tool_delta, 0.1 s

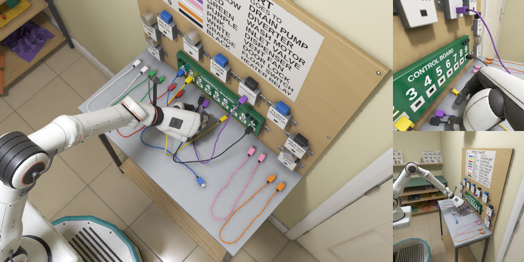R -15 1304 616, 28 78 56, 87 3 -48, 15, tips 21 41 177, 21 93 178, 9 62 105, -14 57 93, -30 56 84. Base. Camera 1368, -1 92 38, 100 1 0

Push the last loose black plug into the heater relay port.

R503479521500500500501t500500500i500500500m500500500r500500500l500500500 B500500500
